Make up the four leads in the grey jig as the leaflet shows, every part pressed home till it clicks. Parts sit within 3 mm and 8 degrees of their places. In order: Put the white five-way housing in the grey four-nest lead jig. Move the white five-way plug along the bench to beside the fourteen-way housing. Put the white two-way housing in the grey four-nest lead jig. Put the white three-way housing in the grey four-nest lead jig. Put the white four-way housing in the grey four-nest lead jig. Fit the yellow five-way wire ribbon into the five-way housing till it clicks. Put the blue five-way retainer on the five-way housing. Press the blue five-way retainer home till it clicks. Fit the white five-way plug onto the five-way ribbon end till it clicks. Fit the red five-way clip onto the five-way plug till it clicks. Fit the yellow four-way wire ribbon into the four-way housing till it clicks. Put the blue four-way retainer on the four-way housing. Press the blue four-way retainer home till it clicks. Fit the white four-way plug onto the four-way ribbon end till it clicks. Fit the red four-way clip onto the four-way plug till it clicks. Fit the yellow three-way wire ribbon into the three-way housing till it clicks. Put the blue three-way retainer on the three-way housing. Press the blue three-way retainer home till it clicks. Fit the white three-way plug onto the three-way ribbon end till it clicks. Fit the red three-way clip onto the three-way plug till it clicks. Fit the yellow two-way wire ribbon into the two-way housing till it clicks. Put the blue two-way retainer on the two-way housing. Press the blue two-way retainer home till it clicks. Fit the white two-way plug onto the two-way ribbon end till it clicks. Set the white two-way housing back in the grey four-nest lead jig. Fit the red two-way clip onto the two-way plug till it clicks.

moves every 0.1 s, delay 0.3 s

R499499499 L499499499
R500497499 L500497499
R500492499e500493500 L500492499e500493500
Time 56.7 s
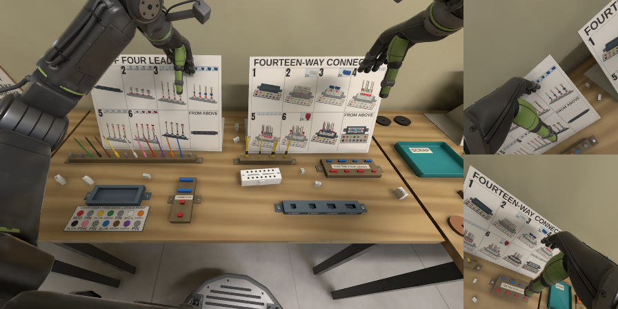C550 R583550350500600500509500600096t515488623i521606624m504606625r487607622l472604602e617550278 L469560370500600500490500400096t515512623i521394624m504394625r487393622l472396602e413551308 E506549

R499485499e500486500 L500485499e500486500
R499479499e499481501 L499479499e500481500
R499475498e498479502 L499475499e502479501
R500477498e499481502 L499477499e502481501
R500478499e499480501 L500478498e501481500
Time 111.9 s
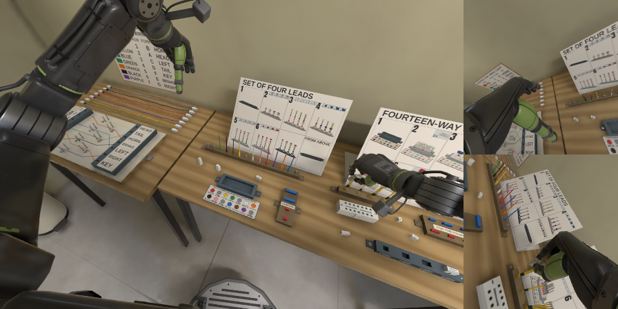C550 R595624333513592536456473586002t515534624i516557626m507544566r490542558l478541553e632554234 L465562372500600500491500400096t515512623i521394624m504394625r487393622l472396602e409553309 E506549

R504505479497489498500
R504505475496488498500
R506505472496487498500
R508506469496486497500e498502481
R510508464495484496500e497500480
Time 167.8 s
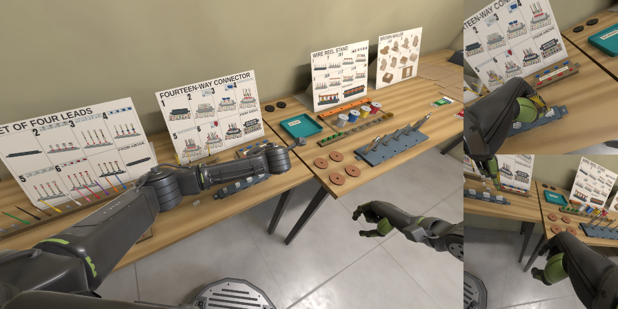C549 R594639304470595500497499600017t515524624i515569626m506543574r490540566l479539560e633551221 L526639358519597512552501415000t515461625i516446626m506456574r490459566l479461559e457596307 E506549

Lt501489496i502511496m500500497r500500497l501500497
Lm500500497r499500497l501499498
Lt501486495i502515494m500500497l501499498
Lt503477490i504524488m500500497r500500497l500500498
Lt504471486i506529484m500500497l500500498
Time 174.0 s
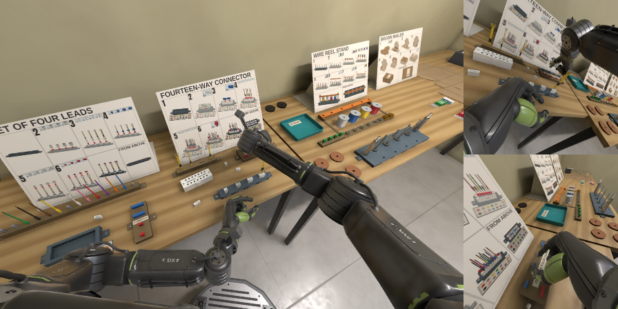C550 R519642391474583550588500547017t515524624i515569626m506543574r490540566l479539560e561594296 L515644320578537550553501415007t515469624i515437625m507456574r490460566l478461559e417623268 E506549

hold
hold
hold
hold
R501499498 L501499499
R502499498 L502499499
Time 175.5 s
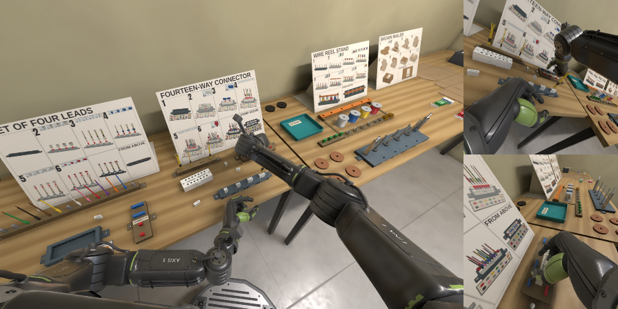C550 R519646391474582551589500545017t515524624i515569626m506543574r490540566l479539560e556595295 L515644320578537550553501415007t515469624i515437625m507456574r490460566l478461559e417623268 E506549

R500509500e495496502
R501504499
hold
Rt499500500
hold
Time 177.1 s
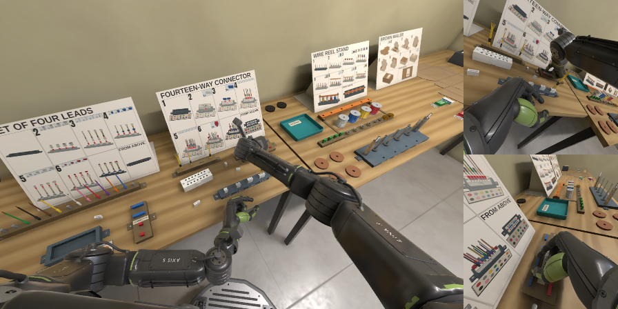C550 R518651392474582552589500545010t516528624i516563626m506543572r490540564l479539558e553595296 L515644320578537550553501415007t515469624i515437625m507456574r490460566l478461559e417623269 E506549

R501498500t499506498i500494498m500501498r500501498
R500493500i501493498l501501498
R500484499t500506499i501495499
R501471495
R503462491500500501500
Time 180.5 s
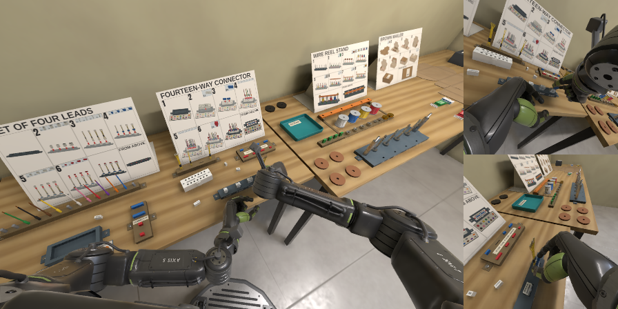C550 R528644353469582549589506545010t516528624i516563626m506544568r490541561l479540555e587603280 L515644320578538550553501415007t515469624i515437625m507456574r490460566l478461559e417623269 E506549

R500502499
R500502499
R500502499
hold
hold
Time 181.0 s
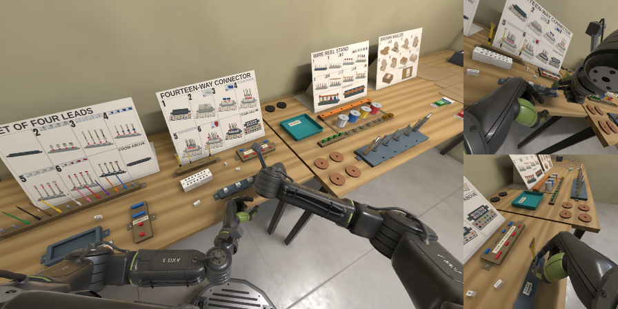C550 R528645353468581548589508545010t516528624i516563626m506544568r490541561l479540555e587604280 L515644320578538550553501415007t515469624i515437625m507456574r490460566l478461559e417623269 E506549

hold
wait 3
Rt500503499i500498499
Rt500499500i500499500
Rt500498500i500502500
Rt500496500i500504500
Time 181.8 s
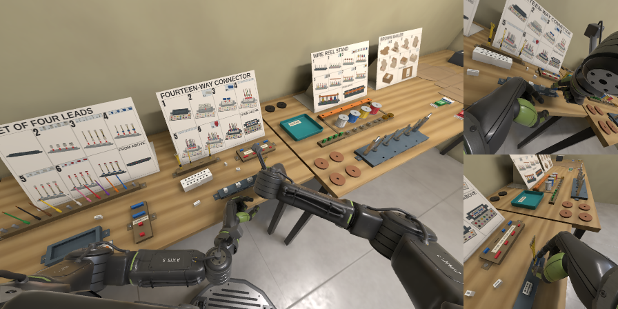C550 R528646353468581548589508545010t516528624i516563626m506544568r490541561l479540555e587604280 L515644320578538550553501415007t515469624i515437625m507456574r490460566l478461559e417623269 E506549

hold
Rt500499500i500504500m500500501r500500501l500500501
Rt500501500i500502500m500500502r500500502l500500502
Rm500500502l500500503
Rt499501500i499500500m500500502r500500502l500500502
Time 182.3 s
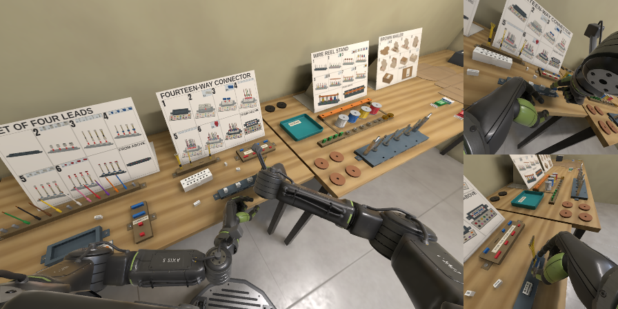C550 R528646353468581548589508545016t516524624i516567626m506544568r490541561l479540555e587604280 L515644320578538550553501415007t515469624i515437625m507456574r490460566l478461559e417623269 E506549

Rm500500502r500500502l500500502
Rm500500502
Ri500499500m500500502r500500502
Rm500500502l500499501
R500497499m500500502
R500494498m500500502r500499501
R496493497
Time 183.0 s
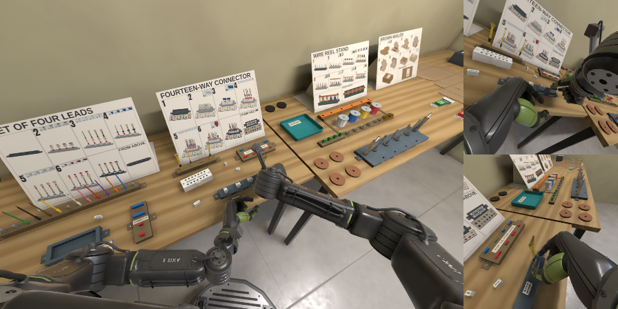C550 R528646353468581548589508545016t515525625i515569626m507543572r490541565l479540559e587604280 L515644320578538550553501415007t515469624i515437625m507456574r490460566l478461559e417623269 E506549

R489493494
R485495493
R488499494e493501504
R494501496
R498502498
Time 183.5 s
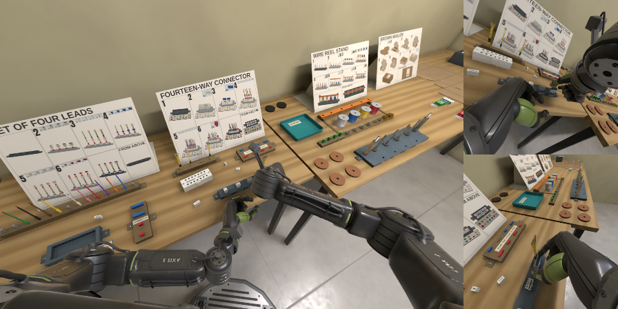C550 R525643351468581548589508545015t515525625i515568626m507543574r490540566l478539560e586604280 L515644320578538550553501415007t515469624i515437625m507456574r490460566l478461559e417623269 E506549

R500503499
R501505499
R502507500
R501510499i499501500
R500511499i499503500
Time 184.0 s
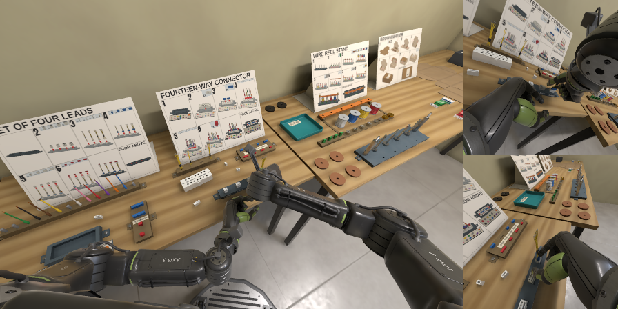C550 R523644350468581549589508545015t515525625i515567626m507543574r490540566l478539560e584604281 L515644320578537550553501415007t515469624i515437625m507456574r490460566l478461559e417623269 E506549

R500510499
R500508500i499506501
R501507500
R500505499i498508502
R498500499i498509502
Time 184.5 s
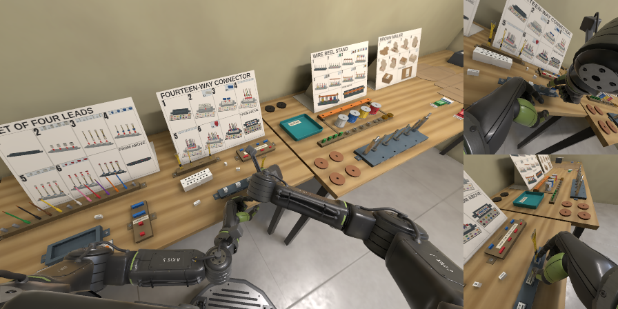C549 R524645351469581550589507545013t515525625i516564624m507543574r490540566l478539560e584605281 L515644321578537550553501415007t515469624i515437625m507456574r490460566l478461559e417623269 E506549

R497496498i497510502
R497494497
R498493496i498506501
Ri500499500
Ri501495500
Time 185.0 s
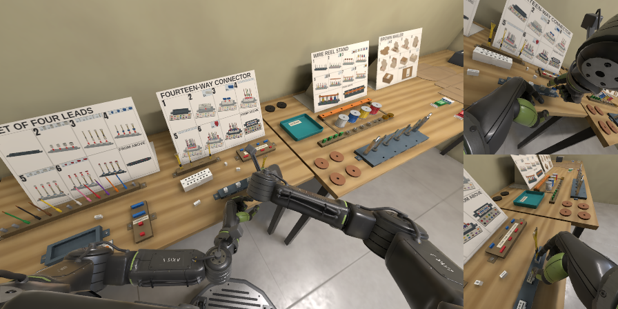C550 R524644350468581549589508545016t515525625i514570626m507543574r490540566l478539560e584605281 L515644320578538550553501415007t515469624i515437625m507456574r490460566l478461559e417623269 E506549

Ri501495499
hold
hold
Ri500499500
hold
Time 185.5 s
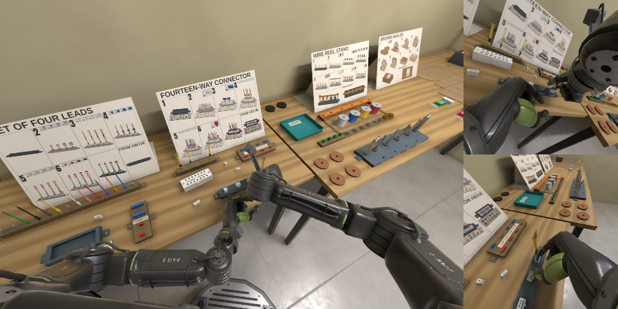C550 R523643349468581548589508545016t515525625i515569625m507543574r490540566l478539560e584605281 L515644320578537550553501415007t515469624i515437625m507456574r490460566l478461559e417623269 E506549

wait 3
R502496496
R503492492
R504492491e507496499
R503493493
hold
hold
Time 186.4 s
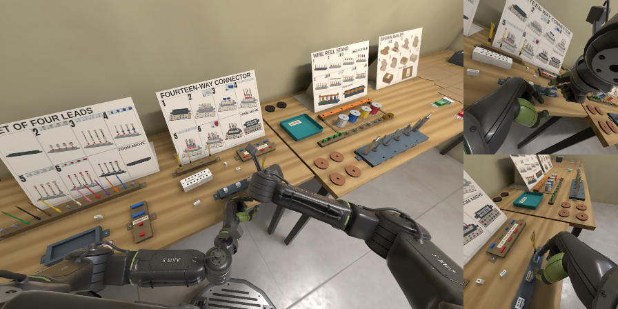C550 R524641348468581548589508545015t515525625i515568625m507543574r490540566l478539560e585604280 L515644320578538550553501415007t515469624i515437625m507456574r490460566l478461559e417623269 E506549

R500499499
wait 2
Rt500496500i500506501m499500504
Rt500485502i500518502m498505522
Rt500473501i506529501m498527543
Rt501472499i508529498m500551544
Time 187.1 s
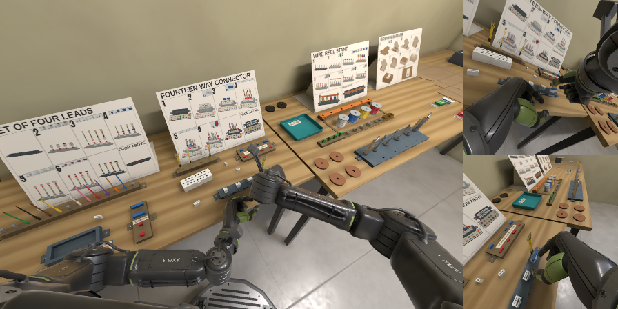C550 R525640346468581548589508545015t515525625i515568625m507543574r490540566l478539560e586604280 L515644320578538550553501415007t515469624i515437625m507456574r490460566l478461559e417623269 E506549

Rt500477497i507518497m501551527
Rm501536508
Ri501503499m501518500
hold
hold
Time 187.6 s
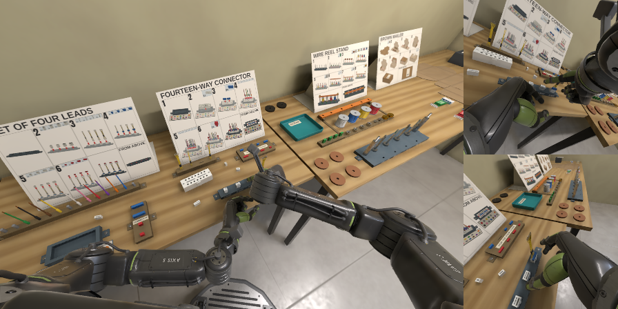C550 R525640346468581548589508545087t515494625i522603625m505588625r490540566l478539560e587604280 L515644320578538550553501415007t515469624i515437625m507456574r490460566l478461559e417623269 E506549

Lt500505501i500494501m499500504
Lt500518503i499480503m499495523
Lt500532501i505469501m498472543
Lt500536498i505469498m498452544
Lt500526496i506477496m500450525
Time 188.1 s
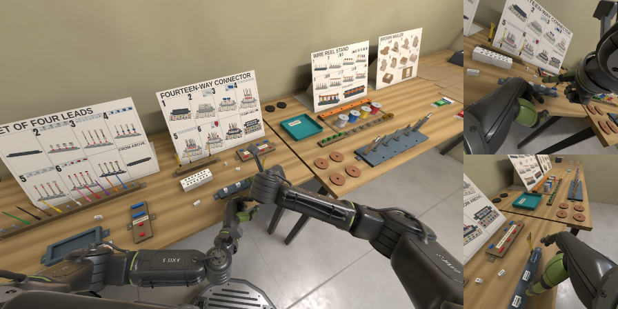C550 R525640346468581548589508545096t515488623i523606624m506606626r490540566l478539560e586604280 L515644320578538550553501415011t515471625i515434626m506457577r490460566l478461559e417623269 E506549

Li505487497m503466506
Lm502481500
hold
hold
hold
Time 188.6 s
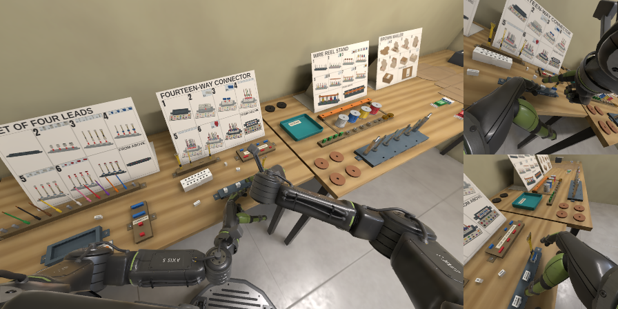C550 R525640346468581548589508545096t515488623i523606624m506606626r490540566l478539560e586604280 L515644320578538550553501415096t515510623i522396625m505403626r490460566l478461559e417623269 E506549

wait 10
R499491495498495499500t500512502i500494502m500493500 L496499487t500487502i500510502m500507500e497505485
R498481490497490498500t500517502i500488501m500488500 L492499476t500482502i500515502m500512500e493506476
R494475485496487497500t500515501i500488501m500489500 L492499475i500514501m500511500
R487474483495485496500t500511500i500491499m500489500 L494499481t500489500i500509500m500511500
R482478484495483495500t500511500i500491500m500488500 L496499489t500489500i500509500m500512500
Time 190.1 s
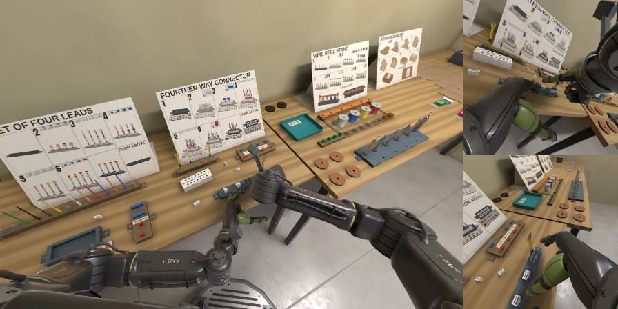C550 R524639345467582546588508547096t515491623i523605625m506605626r490540566l478539560e587603280 L515644318578538550553501415096t515509623i524397625m506395626r490460566l478461559e416624266 E506549

R478484484495482495500t500513500i500489500m500488500e496488512 Lt500487500i500509500m500512500
R475489485495483495500t500512500i500489500m500488500e492489513 Lt500489500i500509500m500512500
R473492486496483494500t500510500i500490500m500488500 Lt500490500i500510500m500512500
R471495488497483494500t500509500i500488500m500488500 Lt500491500i500512500m500512500
R472498489497483495500t500510500i500488500m500487500 Lt500490499i500514499m500513499
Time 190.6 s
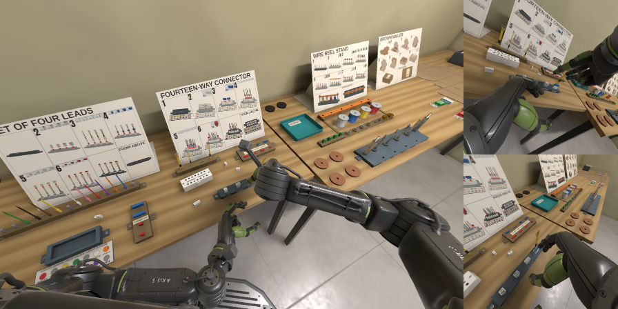C550 R517627337463588529571507570057t515513625i523585626m506584626r490540566l478539560e589597285 L512644310578538550553501415055t515486625i523417626m506415626r490460566l478461559e413624260 E506549

R473500491497483495500t500505500i500488500m500494500 Lt500496500i500508500m500506500
R473502492498482494500t500504500i500494500m500494500e486493511 Lt501495499i500504499m500503499
R474504493499482494500t500502499i500498499m500498499e486492511 Lt500498500i500505500m500504500
R475504494499483495500t501508498i500497499m500495499r500500499l501501499 Lt500496500i500504500m500505500
R475505494499483495500t500503499m500498499r499500500l501500500 Li500503500
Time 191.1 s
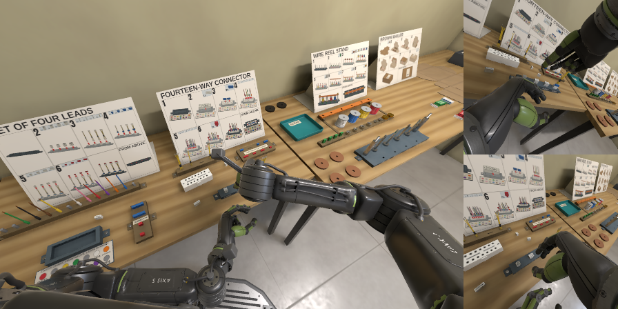C550 R502626330466593512546505589024t515528625i523567626m506566626r490540566l478539560e582594291 L512644310578538550553501415023t515472624i524434626m506434625r490460566l478461559e414624260 E506549

R476506495499483495500t501507498i500495499m500496499r500501498l500500498 Lt501494499i500503499m500502499
R477507495500482494500t501510497i499493498m500495498r500500497l500500497 Lt500499500i500501500m500501500
R478507496501482494500t500499500i500501500m500500501r500500501l500500501
R479507497501483495500t499493502i501504501m500503501l500500502e487492507 Li500499500
R479507497501483496500r500500502
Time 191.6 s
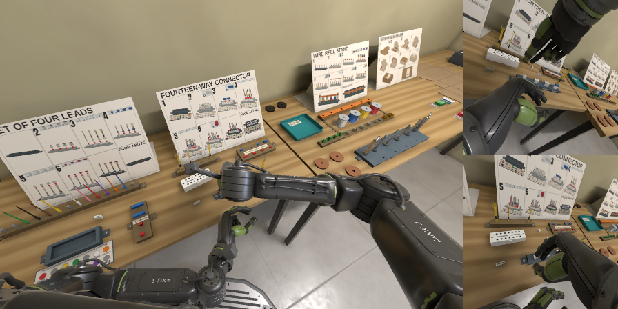C550 R487630326476597499511504599010t516535623i523560624m506561624r490540565l479539558e572590296 L512643310578538550553501415012t515466624i524440625m506439625r490460566l478461559e414624260 E506549

R480508497501483495500
R481509498502483495500
R482510498502482496500
R484510498502482496500
R485512499503482496500
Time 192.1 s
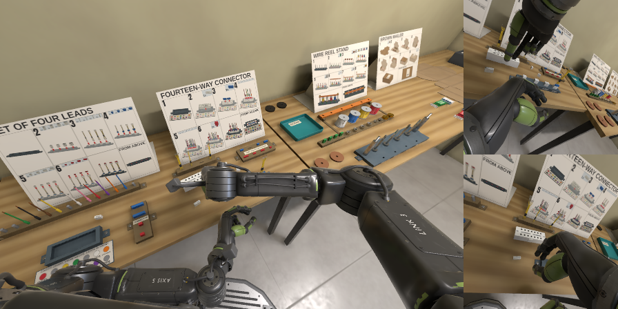C550 R477634325487599495482502598016t515531624i524563625m506562625r490540566l478539560e566587299 L512644310578537550553501415014t515467624i524439625m506439625r490460566l478461559e414624260 E506549

R487513500503483497500
R491513499503484497500e495496502
R495513499503486497500
R498513499502491499500
R500513499500496500500
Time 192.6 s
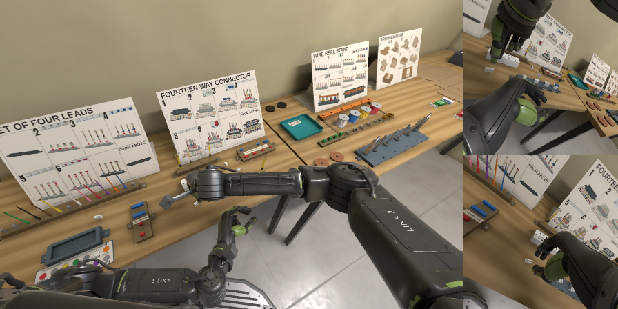C550 R468641325497600497450501587017t515531624i524563625m506562625r490540566l478539560e560586300 L512644310578538550553501415014t515467624i524439625m506439625r490460566l478461559e414624260 E506549

R501508499
hold
hold
R501499499
hold
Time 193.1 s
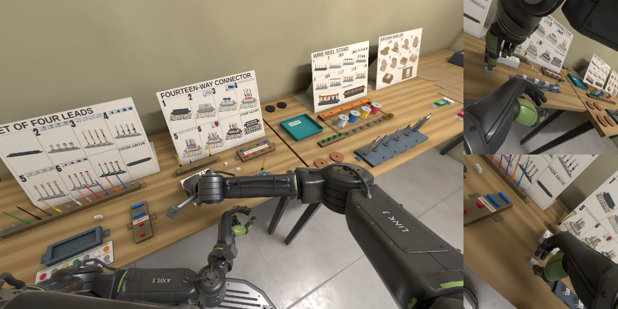C550 R467648325500600499438500578017t515531624i524563625m506562625r490540566l478539560e559587300 L512644310578538550553501415014t515467624i524439625m506439625r490460566l478461559e414624260 E506549

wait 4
R500503501501499500500
R499508502502499500500
R499511501
R499510500
R500506499
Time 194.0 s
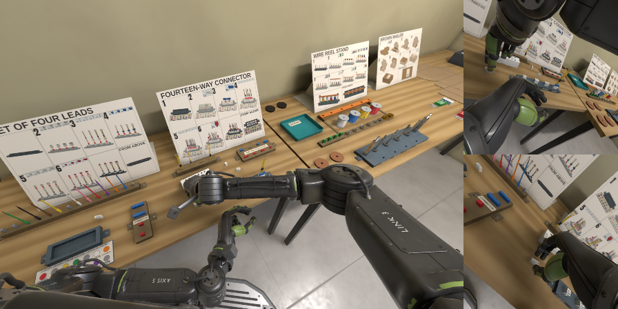C550 R466650325500600500437500578017t515531624i524563625m506562625r490540566l478539560e559588300 L512644310578537550553501415014t515467624i524439625m506439625r490460566l478461559e414624260 E506549

hold
R501499499
hold
Rt500505500i500496500m500496500
hold
Ri500496500m500496500
Rt500504500i500496500m500496500
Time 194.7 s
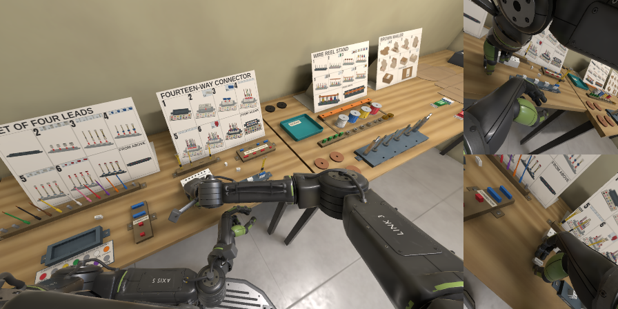C550 R466653326500600501437499578017t515531624i524563625m506562625r490540566l478539560e557590298 L512644310578537550553501415014t515467624i524439625m506439625r490460566l478461559e414624260 E506549

Rt500504500i500496500m500496500
Rt500504500i500496500m500495500
Rt500502499i499500500m500499500
Rt501507497i499498499m500498498r500500498l501500498
Rt501508497r500500497
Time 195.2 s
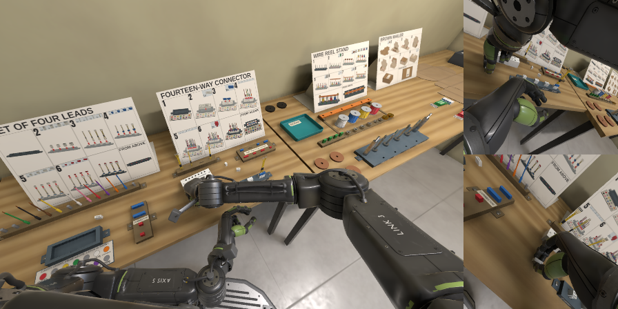C550 R466653326500600501437499578006t515536625i524557625m506557625r490540566l478539560e557590298 L512644310578537550553501415014t515467624i524439625m506439625r490460566l478461559e414624260 E506549

Rt501508498i499496499m500496498r500500497l501500497
Rr500500497
Rr500500497l500500498
Rr500500497l500500498
R501498499
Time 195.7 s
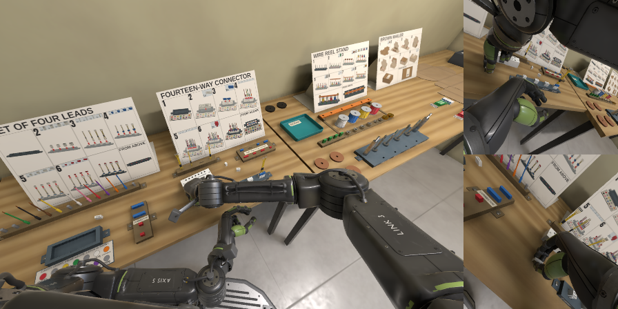C550 R466653326500600501437499578004t515537624i524557625m506557625r490540563l479539557e557590298 L512644310578537550553501415014t515467624i524439625m506439625r490460566l478461559e414624260 E506549

R501491499t500507498r500501498l500501498
R504483501500501500500
R515477507501502500500e515485506
R528474512501503501500r499501499l500501499e528482505
R538474516501503501500e536482502
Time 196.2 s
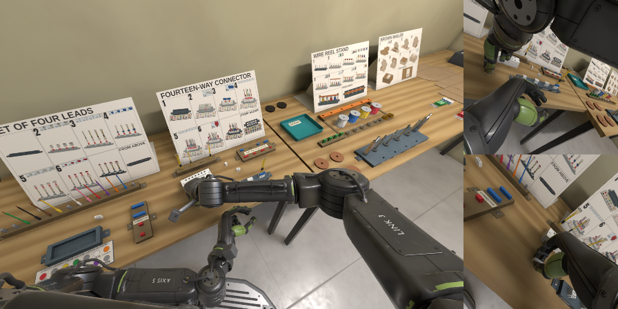C550 R466651326500600501438499578004t515537624i523557626m507556625r491540559l479540554e558589299 L512644310578537550553501415014t515467624i524439625m506439625r490460566l478461559e414624260 E506549

R542474518501503501500e538482499
R543475518500504501500r500501499e538481497
R543475519500504501500e537482494 L501499501
R542475519501504501500e536481492 L502496512502499498500
R542474518501503501500 L503492525503499495500
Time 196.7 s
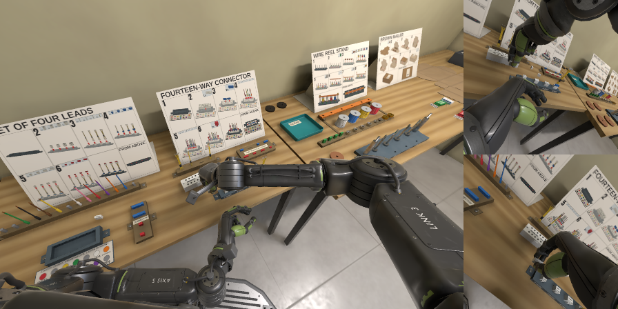C550 R481639333498600503442497581004t515537624i523557626m507556625r490541558l478541553e573581300 L512644310578537550553501415014t515467624i524439625m506439625r490460566l478461559e414624260 E506549

R542474518501503501500 L504489537504500493500e504500506
R542473519501504501500 L505487546506500491500e509504498
R541473518500504501500 L504485549506500490500e514507494
R540474517500503501500 L502485549506500491500e518508494
R538480516501503500500 L503485548506500491500e524509495
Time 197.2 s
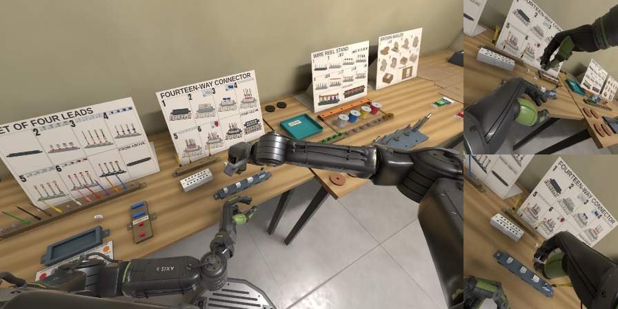C550 R504626344496600505447494585004t515537624i523557626m507556625r490542558l478541553e592570295 L513641321580530552554501416014t515467624i524439625m506439625r490460566l478461559e415624263 E506549

R532488515501503500500 L506486546506500491500e532510497
R519502508 L513491535505499493500e538510496
R507511502500501500500 L520496521503499496500e538507500
R500510499 L522498512
L518498508
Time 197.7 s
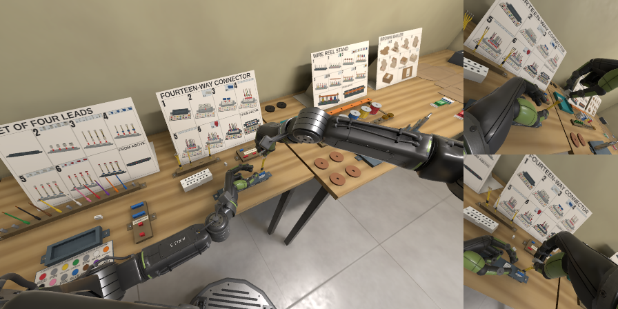C550 R526615354496600506453492588004t515537624i523557626m507556625r490542558l478541553e605563287 L516632350584508554554501416014t515467624i524439625m506439625r490460566l478461559e431630260 E506549

L510499504
hold
hold
hold
hold
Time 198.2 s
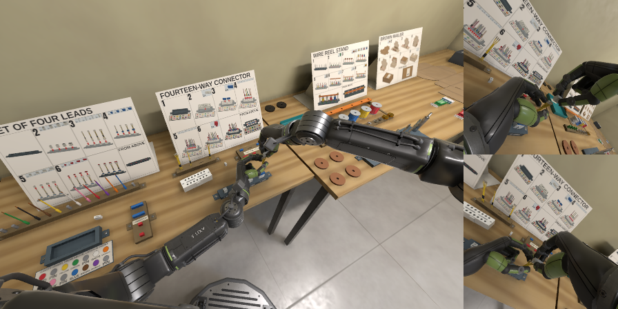C549 R528617357495600506453493588004t515537624i523557626m507556625r490542558l478541553e606563290 L526630358584506555555501416014t515467624i524439625m506439625r490460566l478461559e441629264 E506549

hold
R498499499 L498499499
hold
hold
hold
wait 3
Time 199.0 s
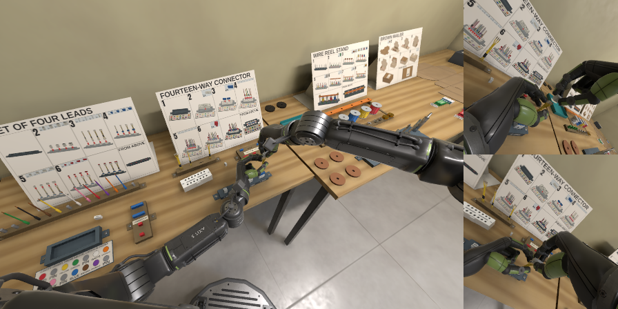C550 R526618354496600506454493588004t515537624i523557626m507556625r490542558l478541553e604564287 L525632355584506554554501416014t515467624i524439625m506439625r490460566l478461559e440630262 E506549

R498500501499501500500 Lt500495500i500504500m500505500
R497502502498501500500
Lt500495500i500505500m500505500
Lt500495500i500505500m500505500
Lt500496500i500505500m500505500
L499497499t500495500i500505500m500505500
Lt500496498i500501499m500501498
L499498500t501490496i499502498m500503497r500500498l501500498
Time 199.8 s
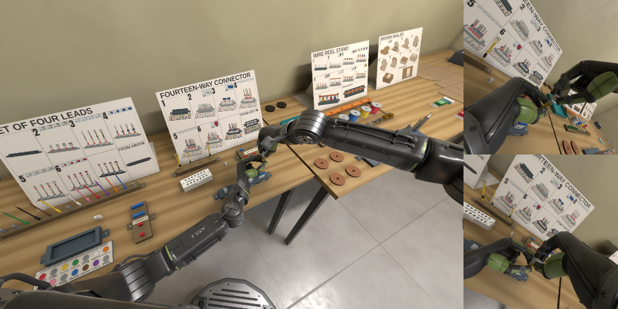C550 R526619355495600504454494589004t515537624i523557626m507556625r490542558l478541553e603564288 L525632355584506554554501416001t515461625i524445625m506446626r490460566l478461559e440630262 E506549

Lt502485494i498505497m500505496r500500497
Lt501487495m500506497l501500497
Lm499507497r500500497
Lm499507497r500500497l501500498
Ll500500498
